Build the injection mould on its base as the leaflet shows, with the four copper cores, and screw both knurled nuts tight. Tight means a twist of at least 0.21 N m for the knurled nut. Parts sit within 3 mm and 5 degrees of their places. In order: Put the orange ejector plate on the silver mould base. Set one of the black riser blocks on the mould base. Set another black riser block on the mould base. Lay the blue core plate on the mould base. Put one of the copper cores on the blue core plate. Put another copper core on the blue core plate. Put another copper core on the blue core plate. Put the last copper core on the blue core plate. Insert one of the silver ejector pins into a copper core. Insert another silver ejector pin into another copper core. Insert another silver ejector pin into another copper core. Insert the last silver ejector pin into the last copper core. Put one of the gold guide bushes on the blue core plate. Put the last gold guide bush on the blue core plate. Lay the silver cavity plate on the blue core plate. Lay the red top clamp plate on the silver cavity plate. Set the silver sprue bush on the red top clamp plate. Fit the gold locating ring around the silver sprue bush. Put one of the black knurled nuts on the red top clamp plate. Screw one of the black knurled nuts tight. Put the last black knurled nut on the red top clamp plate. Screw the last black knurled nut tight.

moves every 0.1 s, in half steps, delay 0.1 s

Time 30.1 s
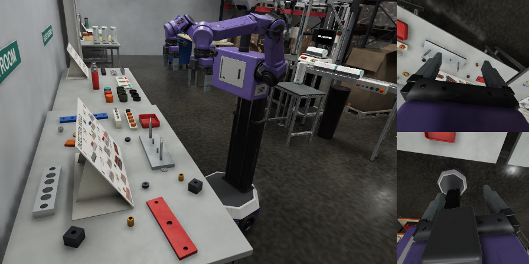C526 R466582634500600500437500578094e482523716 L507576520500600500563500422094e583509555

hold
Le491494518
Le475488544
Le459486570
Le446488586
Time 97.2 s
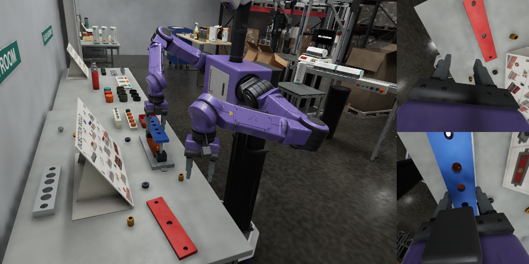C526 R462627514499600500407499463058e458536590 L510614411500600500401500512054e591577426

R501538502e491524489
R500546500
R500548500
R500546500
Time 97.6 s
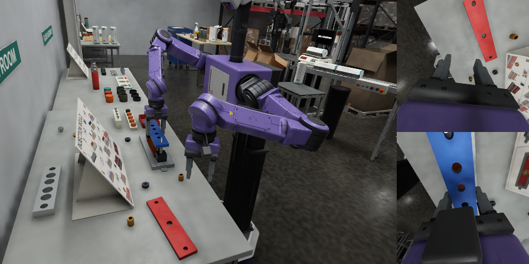C526 R462633514499600500407499463058e457540588 L510614411500600500401500512054e591577426

R501538502
R501528502
R501518502
R501512502
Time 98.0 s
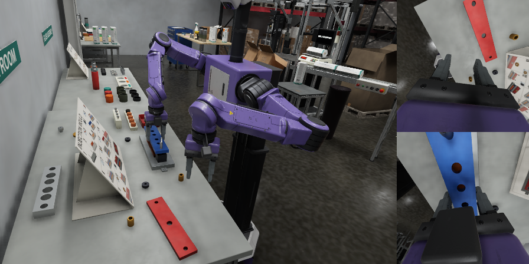C526 R462639514499600500407499463058e456542587 L510614411500600500401500512054e591577426

hold
hold
hold
R500502500500500500514
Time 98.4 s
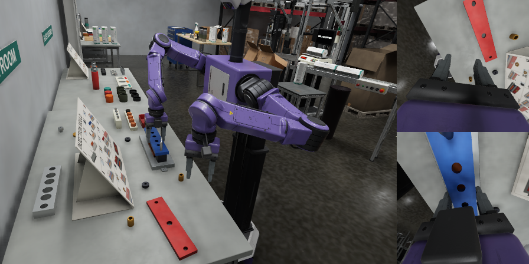C526 R462641515499600500407499463058e456543586 L510614411500600500401500512054e591577426

hold
hold
hold
R500498500
R501482502
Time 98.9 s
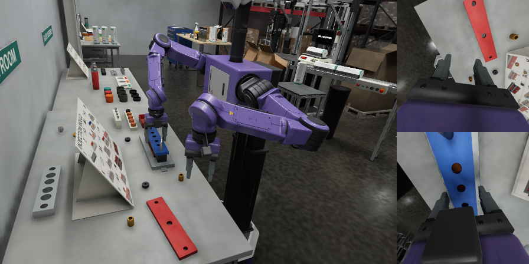C526 R462641514499600500407499463072e456543586 L510614411500600500401500512054e591577426

R501460502
R500434503e507470521
R495416507e508462532
R482412525e505462550
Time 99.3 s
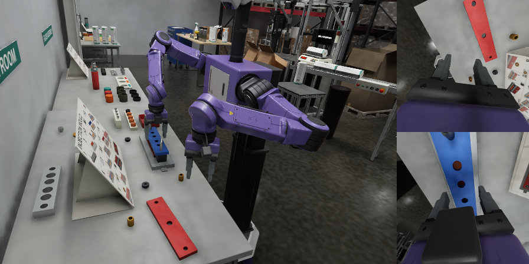C526 R462633515499600500407499463072e457539589 L510614411500600500401500512054e591577426

R466416549e502464571
R447430580e498472598
R432444603e496482615
R420460620e498494626
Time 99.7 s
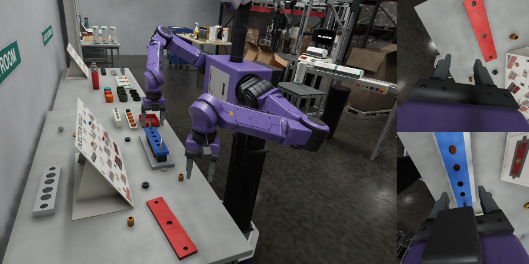C526 R457623522499600500407499463072e457535597 L510614411500600500401500512054e591577426

R416470627502500499500e502504628
R413482630e506514627
R412490632e511522620
R412500632e515530615
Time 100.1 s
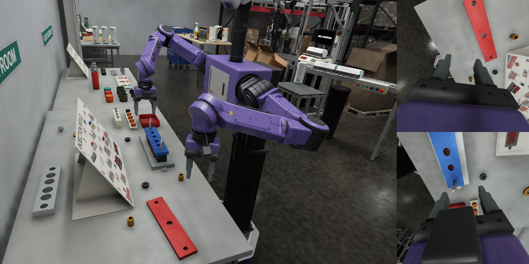C526 R442618543499600500407499463072e457536621 L510614411500600500401500512054e591577426

R412510632502500499500e517538608
R414522631
R417536623
R434552602
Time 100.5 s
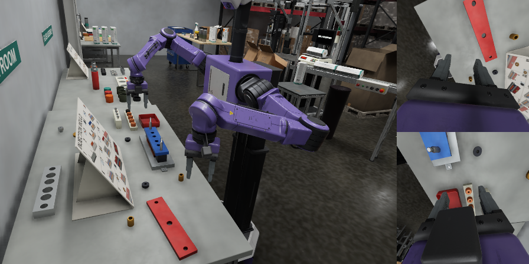C526 R429620562500600500407500463072e460541637 L510614411500600500401500512054e591577426

R450566575
R470578545
R485584523e488538505
R495578509
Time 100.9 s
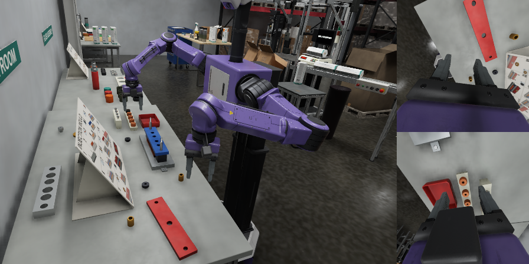C526 R423630572500600500407500463072e460547642 L510614411500600500401500512054e591577426

R498562504
R500544503
R500530500
R500520500
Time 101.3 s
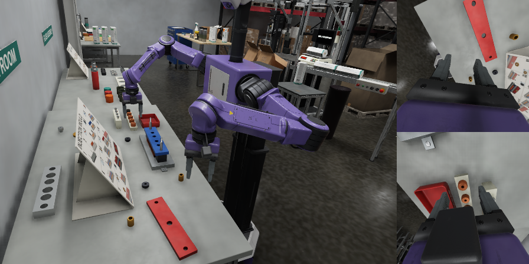C526 R423638572500600500407500463072e458550641 L510614411500600500401500512054e591577426

R500512500
R500508500
hold
hold
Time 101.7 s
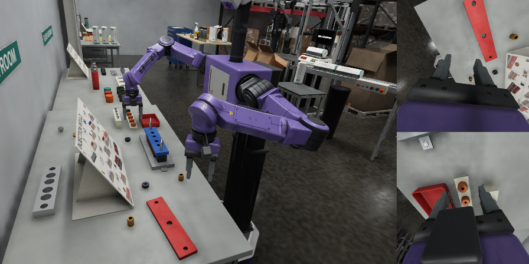C526 R423641572500600500407500463072e458551640 L510614411500600500401500512054e591577426

hold
hold
R502516499500500500471
R503530497499500498500
R503544497
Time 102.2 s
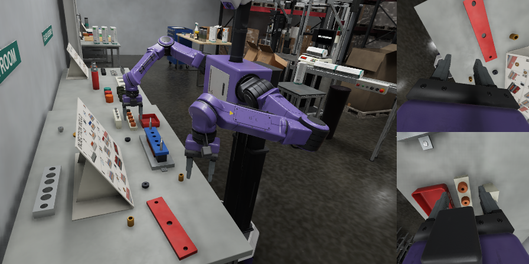C526 R423642572500600500407500463044e457552640 L510614411500600500401500512054e591577426

R502544499
R500538500
R500528500
R500520500
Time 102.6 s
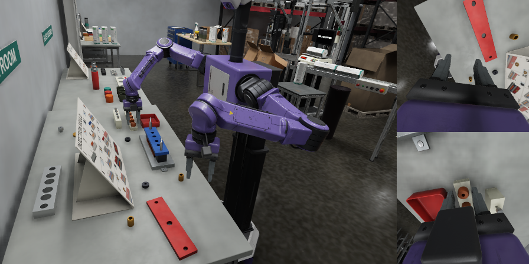C526 R423648572500600500407500463043e456554638 L510614411500600500401500512054e591577426

R500516500
R500510500
hold
hold
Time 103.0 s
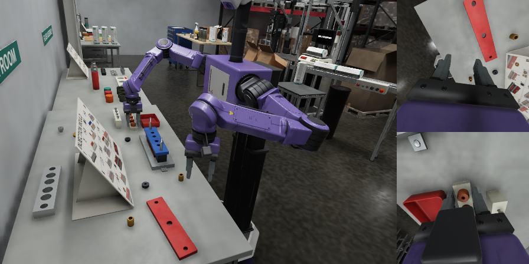C526 R423650572500600500407500463043e456555638 L510614411500600500401500512054e591577426

hold
R500500500500500500460
R500500500500500500460
R500500500500500500465
hold
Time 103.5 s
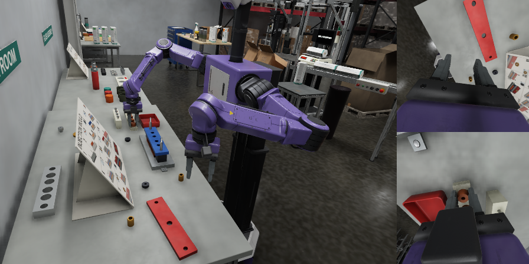C526 R423650572500600500407500463027e456555637 L510614411500600500401500512054e591577426

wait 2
R500484500e504500507
R500466500
R500442500
R500424500
R500402500
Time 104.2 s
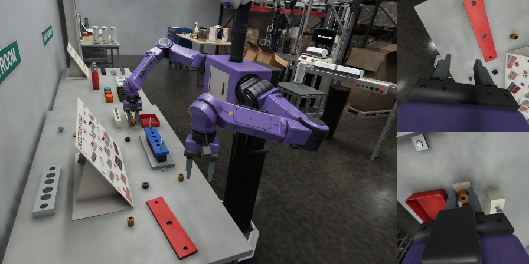C526 R423645572500600500407500463027e457553640 L510614411500600500401500512054e591577426

R502388499e522462521
R506390492
R513402481
R528420456
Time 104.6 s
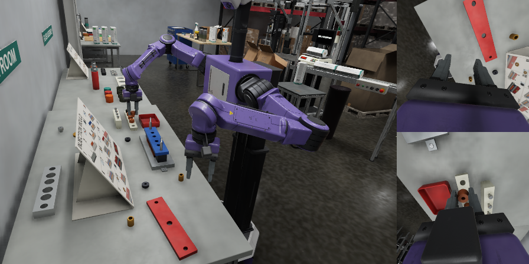C526 R423630571500600500407500463027e460547642 L510614411500600500401500512054e591576426

R545436429
R560452403e488458435
R572462386e484460417
R577474377e482464406
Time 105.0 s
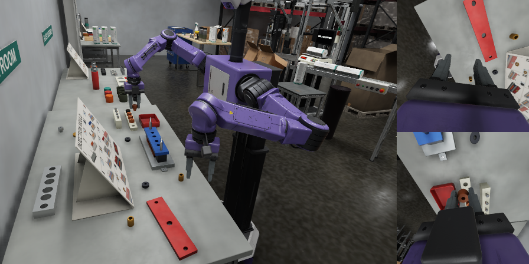C526 R428621563500600500407500463027e460541637 L510614411500600500401500512054e591576426

R580482374e484466396
R582490373e488470391
R583496371e492476384
R582502370e497484380
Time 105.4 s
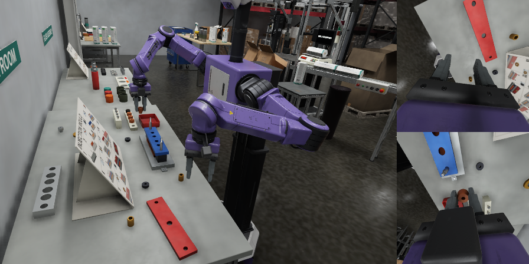C526 R440617544500600501407500463027e457536622 L510614411500600500401500512054e591577426

R582508370e502490377
R580514371497498500500e508498374
R582520373e512504373
R579528375e518514374
